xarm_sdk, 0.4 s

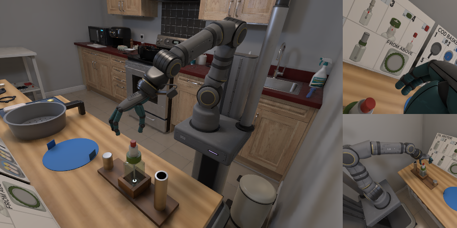R 493 -31 215, 12 7 -99, 86 -51 7, 51, tips 13 8 105, 18 71 105, 4 71 105. Base. Camera 770 317 500, -72 -53 -46, -62 78 7
arm.set_servo_cartesian([493.3, -31.4, 214.9, 176.2, -6.9, 59.5])
arm.set_gripper_position(533)
arm.move_thumb(12.7, 7.9, 104.5)
arm.move_index(17.5, 70.9, 105.3)
arm.move_middle(3.6, 71.2, 105.0)
base.move(0.0, 0.0, 0.0)

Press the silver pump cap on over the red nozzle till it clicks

arm.set_servo_cartesian([483.0, -69.1, 193.3, 174.2, -17.3, 44.8])
arm.set_gripper_position(535)
arm.move_thumb(12.8, 7.6, 104.5)
arm.move_index(17.5, 71.2, 105.3)
arm.move_middle(3.0, 71.2, 104.9)
base.move(0.1, -0.1, 0.0)
